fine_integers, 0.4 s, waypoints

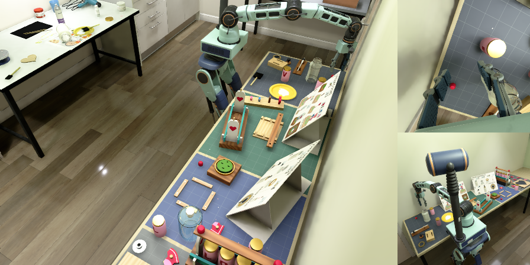R 704 186 156, 0 0 -100, -78 -63 0, 66. Base. Camera 703 -1634 1141, -34 63 -70, 88 48 1
70368,18616,15580,-28322,13500,41,6567,0,0,0

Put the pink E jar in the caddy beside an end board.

65149,12254,13721,-29303,11391,-112,6565,4,-17,-1
